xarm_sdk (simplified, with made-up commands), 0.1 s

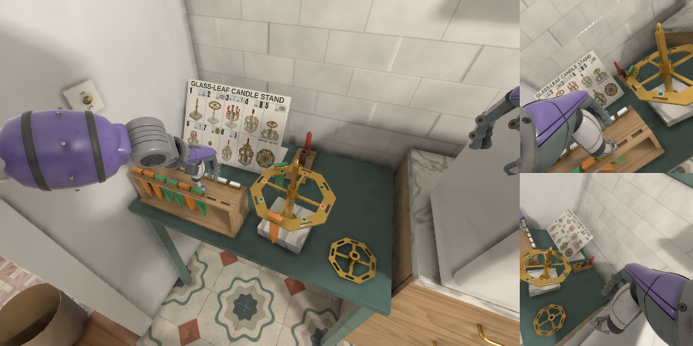R 439 -300 1173, -1 1 -100, 97 25 0, 41, tips 15 19 124, 24 75 125, 6 75 125, -10 40 66. L 515 206 952, 0 -1 -100, -96 28 -1, 27, tips 15 -25 125, 24 -68 126, 6 -67 125, -10 -40 66. Base. Camera 123 12 1400, 70 10 -71, 14 -99 0
right.set_servo_cartesian([439.3, -300.2, 1172.8, -179.8, -0.4, 104.2])
right.set_gripper_position(364)
right.move_thumb(14.8, 18.6, 124.3)
right.move_index(23.8, 74.7, 125.3)
right.move_middle(6.2, 74.7, 125.3)
right.move_ring(-10.1, 40.4, 66.0)
left.set_servo_cartesian([515.1, 206.3, 951.8, -179.6, -0.4, -106.2])
left.set_gripper_position(242)
left.move_thumb(15.1, -25.5, 124.7)
left.move_index(23.7, -68.1, 125.7)
left.move_middle(6.0, -67.5, 125.0)
left.move_ring(-10.4, -40.3, 65.9)
base.move(0.0, 0.0, 0.0)

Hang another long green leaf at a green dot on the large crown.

right.set_servo_cartesian([439.4, -300.4, 1172.1, -179.7, -0.3, 104.2])
right.move_thumb(15.0, 18.2, 124.3)
right.move_middle(6.2, 74.6, 125.3)
right.move_ring(-10.1, 40.4, 66.1)
left.set_servo_cartesian([526.1, 240.2, 936.9, -179.8, -0.1, -105.5])
left.set_gripper_position(247)
left.move_thumb(14.8, -25.1, 124.7)
left.move_index(23.6, -68.4, 125.7)
left.move_middle(6.0, -68.1, 125.0)
left.move_ring(-10.4, -41.0, 65.1)
